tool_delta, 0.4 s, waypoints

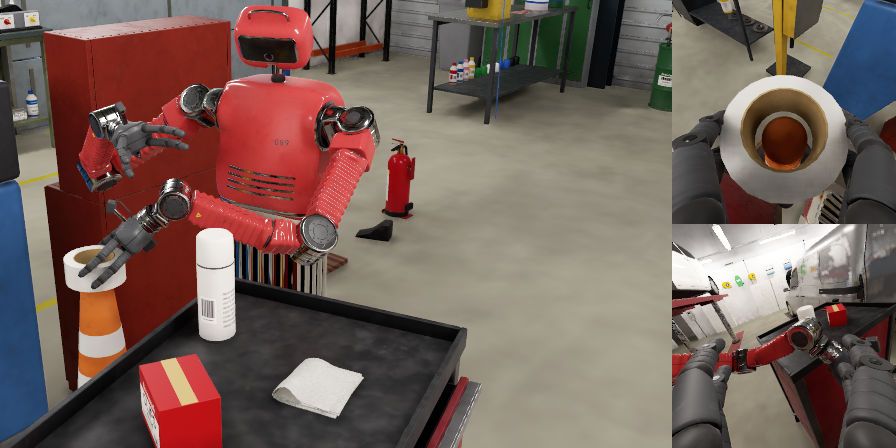R -400 543 1745, 65 10 -75, -74 28 -61, 126, tips 18 -74 147, 18 74 147, -18 74 147, -18 -74 147. L -505 757 1590, -74 67 -2, -3 0 100, 120, tips 18 69 147, 18 -68 147, -18 -67 147, -18 68 147. Camera 816, 1 38 93, 100 -3 0

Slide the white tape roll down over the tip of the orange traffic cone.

R500500500 L492501507500500500485t500494502i500510502m500509502r500488503
